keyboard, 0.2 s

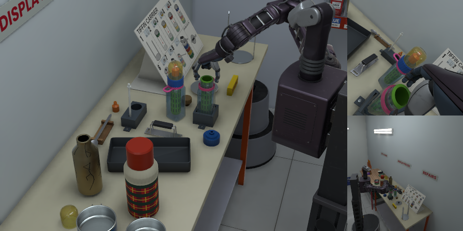R 104 996 1552, 0 100 0, -94 0 34, 56, tips 12 5 105, 20 74 106, 5 73 105, -8 34 56, -18 33 50. Base. Camera 2030, -1 60 80, 100 1 0

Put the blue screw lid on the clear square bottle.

> d2 r29 s21 e3 z21 thumb 0 -13 0 index 0 13 0 middle 0 14 1
